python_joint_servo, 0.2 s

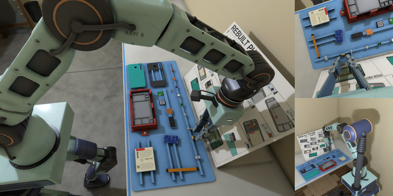R joints -2 43 -3 78 2 71 -2, 560 -3 42, -21 0 -98, 0 100 0, 21. Torso joints 306. Camera 369 -263 578, 4 63 -78, 99 -11 -3
arm.servo_j([-0.029, 0.752, -0.056, 1.360, 0.038, 1.240, -0.030])
arm.gripper.move(0.021)
torso.move(0.306)

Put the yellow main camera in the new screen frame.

arm.servo_j([-0.029, 0.757, -0.055, 1.371, 0.038, 1.224, -0.031])
